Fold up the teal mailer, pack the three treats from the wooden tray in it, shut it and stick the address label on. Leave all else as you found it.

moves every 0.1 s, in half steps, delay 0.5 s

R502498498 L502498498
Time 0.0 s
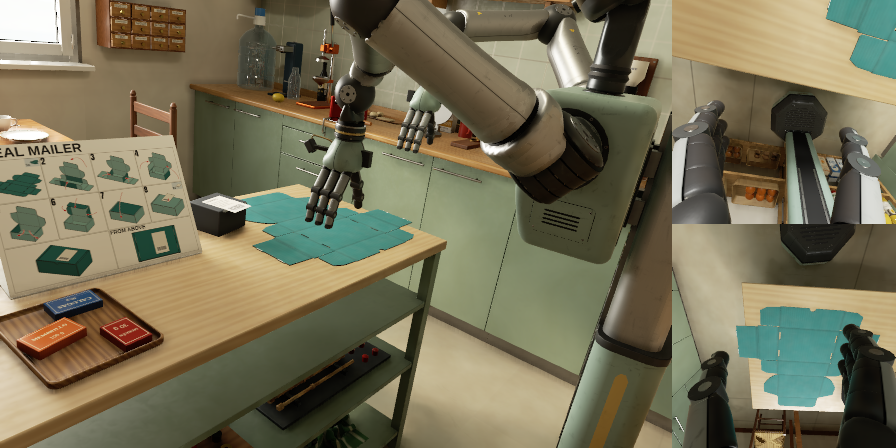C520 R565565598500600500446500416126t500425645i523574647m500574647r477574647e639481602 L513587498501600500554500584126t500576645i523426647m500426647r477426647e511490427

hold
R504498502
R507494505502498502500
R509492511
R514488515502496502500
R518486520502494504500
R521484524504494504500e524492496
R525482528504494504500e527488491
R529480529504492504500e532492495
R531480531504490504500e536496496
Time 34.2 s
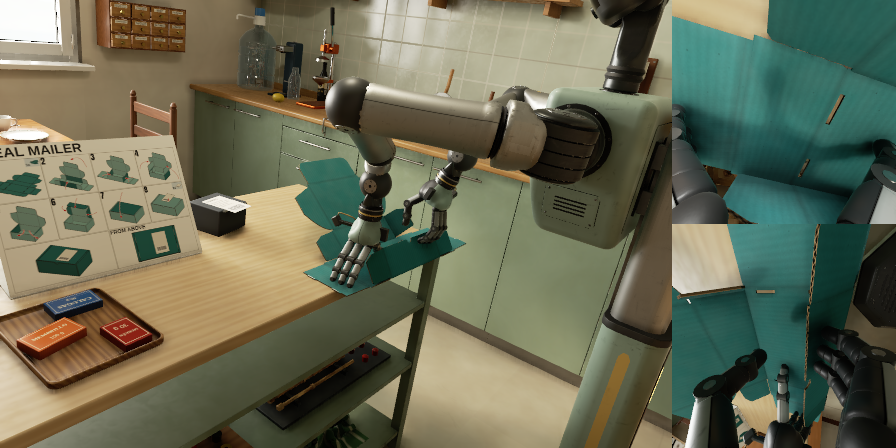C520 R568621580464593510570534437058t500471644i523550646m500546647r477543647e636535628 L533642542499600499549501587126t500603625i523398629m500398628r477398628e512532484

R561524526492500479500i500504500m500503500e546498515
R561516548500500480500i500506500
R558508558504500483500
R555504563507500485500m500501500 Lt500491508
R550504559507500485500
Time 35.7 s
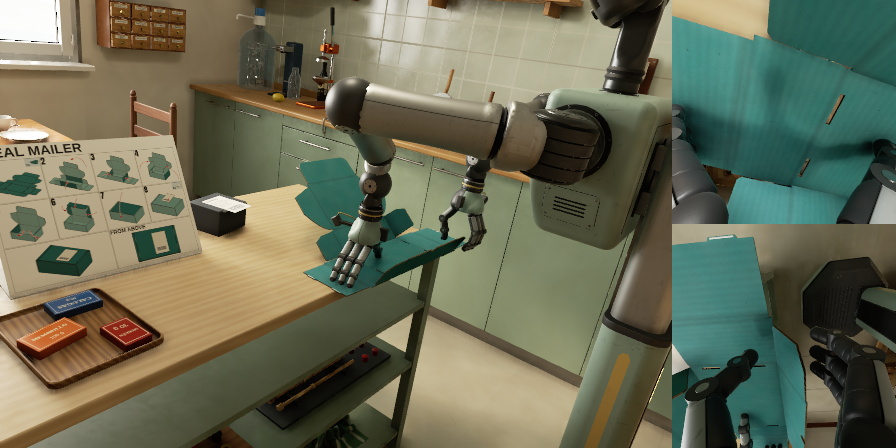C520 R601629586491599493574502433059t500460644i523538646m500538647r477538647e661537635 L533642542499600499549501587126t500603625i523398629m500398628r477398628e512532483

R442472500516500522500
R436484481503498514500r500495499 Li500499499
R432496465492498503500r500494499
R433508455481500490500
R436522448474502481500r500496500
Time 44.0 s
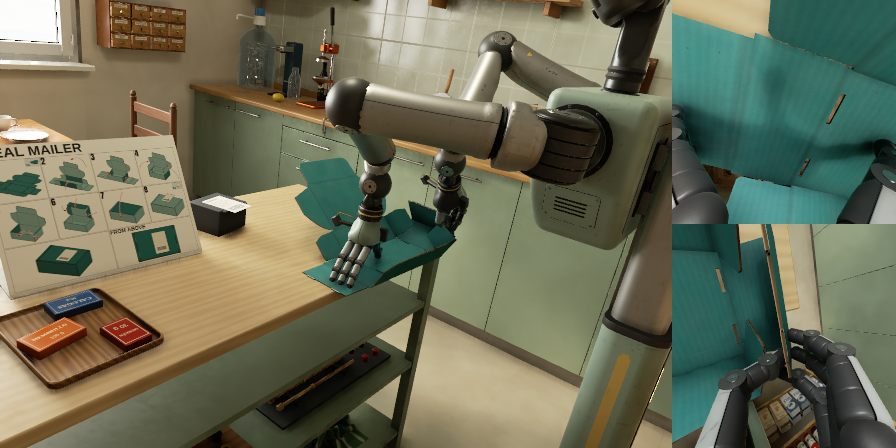C520 R592617586523586546565451558000t500496642i523512647m500514647r477496642e605500592 L533642542499600499549501587126t500603624i523398628m500396628r477398629e512532484

R509488507483498512500t500496501i500501499m500501500r500508502e574510551
R506468501489500507500t500494501i500504500m500504500r500510502e562498532
R504436496492500505500t500496501i500502501m500502501r500508502
R489430489483500510500t500493501i500504501m500505501r500510502 Lm500499499
R468444483466500518500t500491501i500507501m500508501r500511502
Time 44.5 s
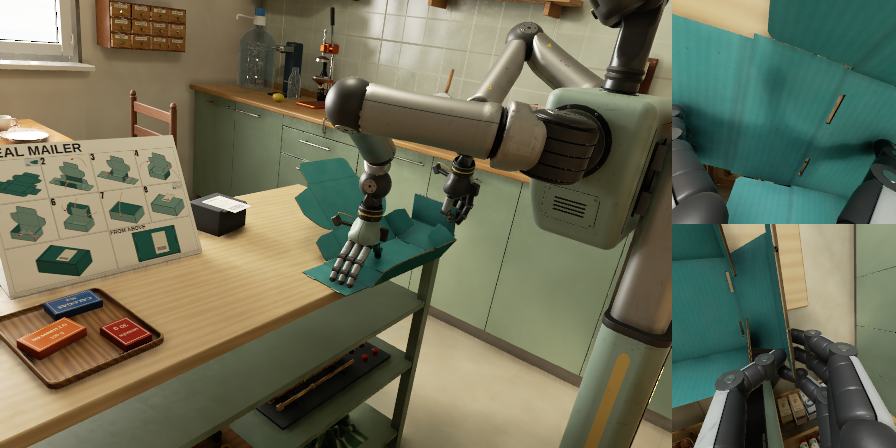C520 R596613590506596526571478567004t500493642i523513646m500515646r477499642e627493611 L533642542499600499549501587126t500603624i523398628m500398628r477398628e512532483

R450464481462500520500t500488501i500510500m500510500r500513501
R433478477470498519500t500489501m500509500r500511501 Lm500498499
R418494468501496510500m500504499e434512489
R407504461534496498500t500496500m500501500e348506450
R407522457546496493500m500499500e319516424 Lm500501500
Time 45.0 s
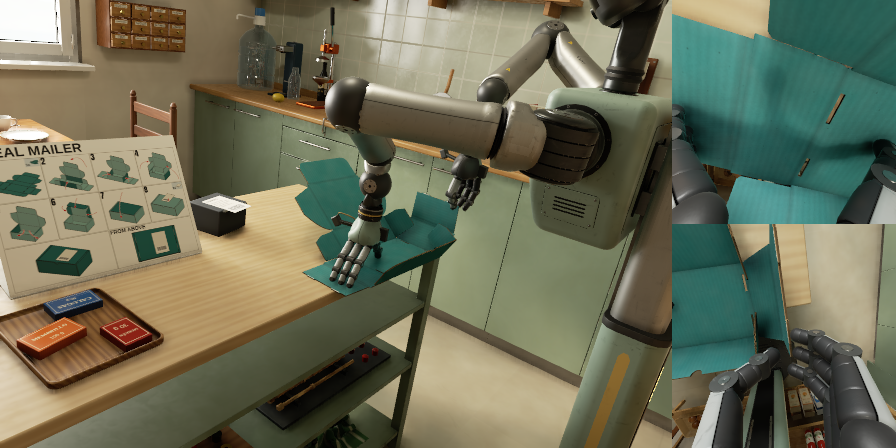C520 R596603590497599515572491569014t500486644i523516646m500518646r477510645e647490619 L533642542499600499549501587126t500603625i523398628m500399629r477398628e512532484

R422552464540498494500m500498500e341532420
R446580482526498497500e385546438 Lm500501501
R469602495e422564466 Lm500501500
R484612502e451584495
R496620500e462596502
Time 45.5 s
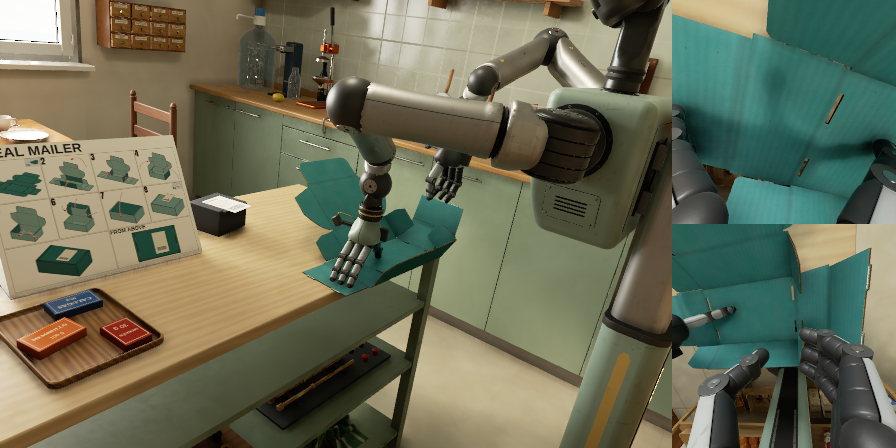C520 R577597583485599503570508571037t500473645i523526647m500528646r477525647e641494620 L533642542499600499549501587126t500602625i523398628m500396628r477397628e512532483

R502608500 Lt500491508
R502580500 Lm500499499
R502546502
R504520500
Lm500499499
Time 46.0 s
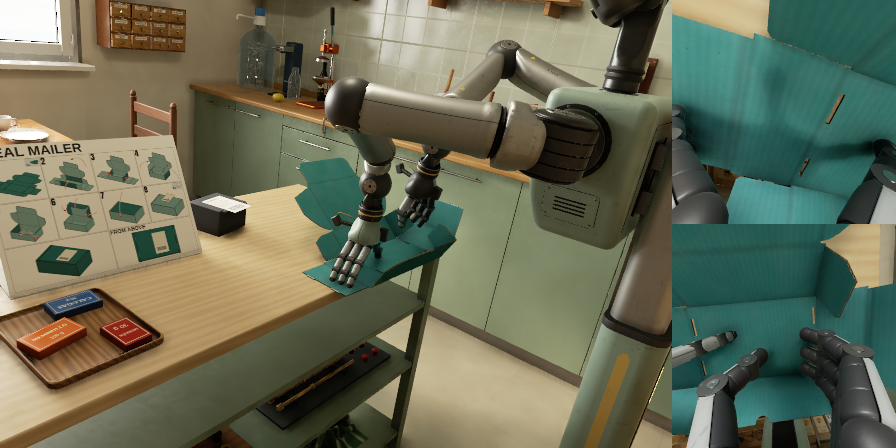C520 R563618578489597522569491572036t500472645i523526647m500526647r477526647e612509607 L533642542499600499549501587126t500603625i523398628m500398629r477398628e512532484

hold
hold
Rt500498501 L499484486489506507500t500491507m500498498
Rr500500502 L495450474485512512500
L496420458486518518500i500499500m500499499r500499500
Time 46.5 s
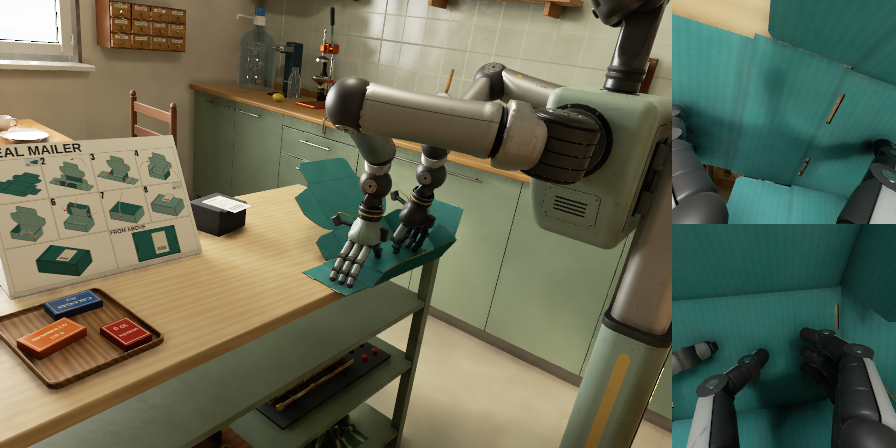C520 R562635578488597523569492572035t500473644i523526647m500526647r477526646e608521607 L533642542498600499549501587126t500603625i523398629m500398629r477398629e512532484

L500404440490520521500t500503498i500499500e511408487
Rt500497501 L504414419492520521500t500507494i500501500r500501500e511406471
Rt500497502 L508430405494520519500e512414457
Rt500497502r500500503 L513450396496516517500e511428451
L517468394495512511500e504454443
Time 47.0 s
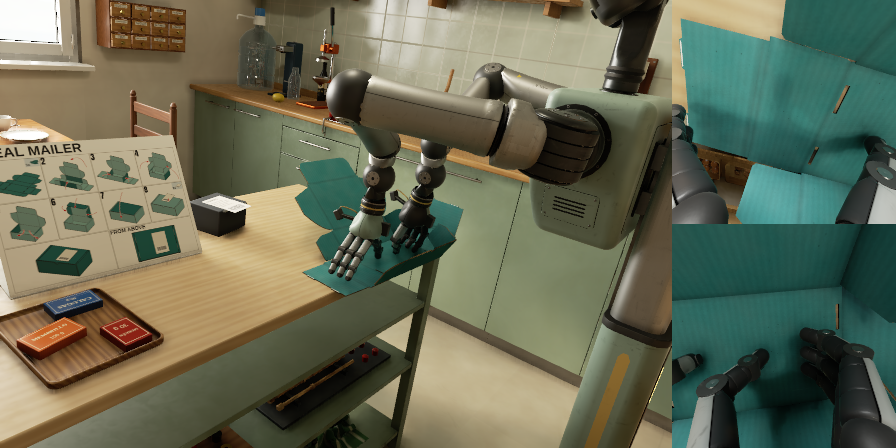C520 R562635578488597522569492572035t500474644i523526647m500526647r477527646e608521607 L532635538493600494554509584126t500596630i523398628m500399629r477398629e513528484

L520498401492510499500e494494440
Rt500497501 L517532416489506491500t500501499i500497498r500497498
R504520502 L507574453496500498500
Rt500496501r500501502 L495596492505498508500
L474558525507498507500
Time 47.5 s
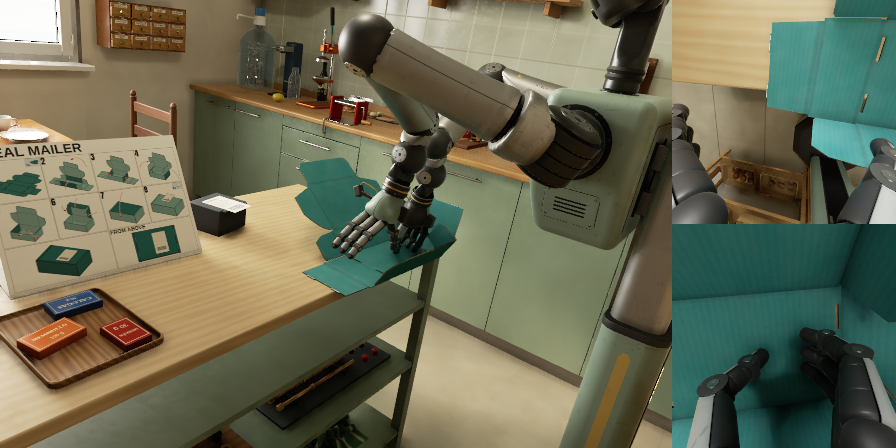C520 R562635578488597523569492572035t500473645i523526647m500526647r477526646e608521607 L534616514475597492565522573126t500601626i523400630m500399629r477400630e515506474

L456500545
L454468557e509472505
Rr500502502 L464464564
L485472572
Rt500495501 L509484569
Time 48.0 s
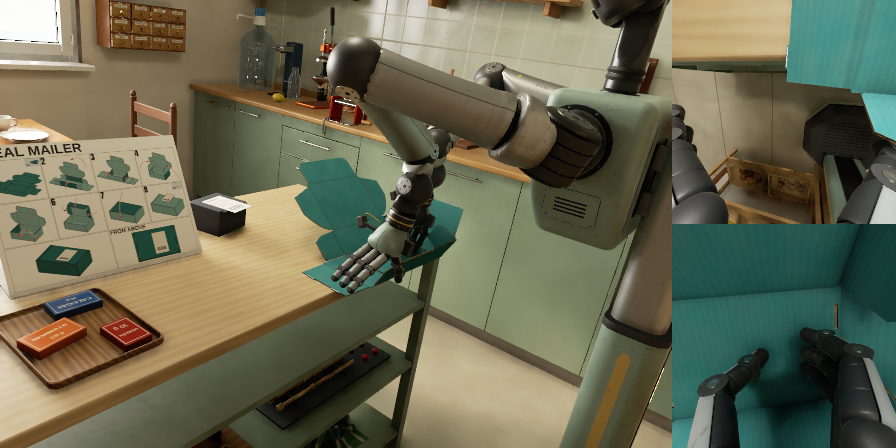C520 R562634578489597523569491572035t500473645i523526647m500526647r477526647e608521607 L535631500475596491566524571126t500602625i523397628m500399629r477397628e511515468

L532490557
L550496539t500502499
L561504524
L562512512
Rt500495501r500503502 L552516501
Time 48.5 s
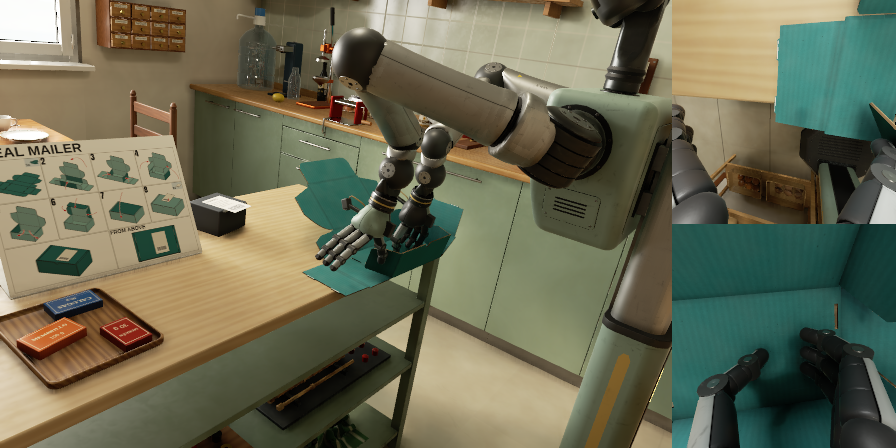C520 R562634578489597523569491572035t500473645i523526647m500526647r477526647e608521607 L526625516474596492566524571126t500602625i523397628m500399629r477397628e513511472

L534514494500498500500
L504498498498490498500
L472480505495482494500t500501499
Rr500504502 L445466508495470490500e491476457
L430466503495460486500t500500499
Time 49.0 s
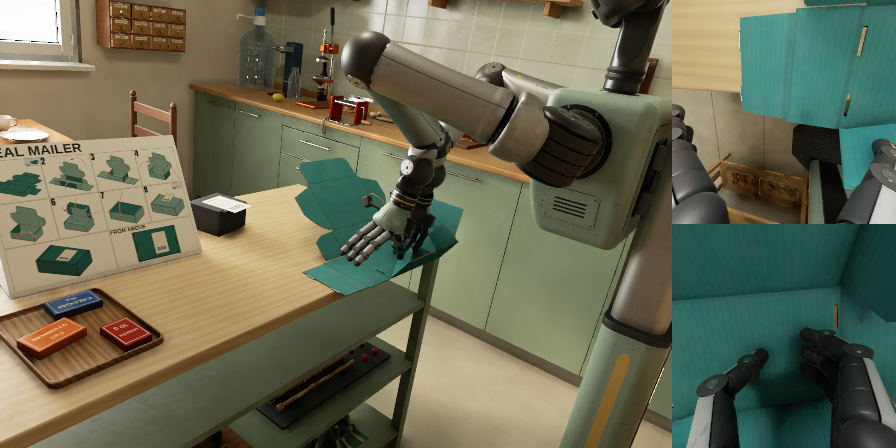C520 R562634578489597523569491572036t500473645i523526647m500526647r477525647e608521607 L540626524474596492566524571126t500603625i523397628m500399629r477397628e517512488

L425484490494450483500t500499500
Rr500504502 L423504478496444480500
L425512474498442480500
L425514480498444482500
Rt500494502r500504502 L426524500498454480500
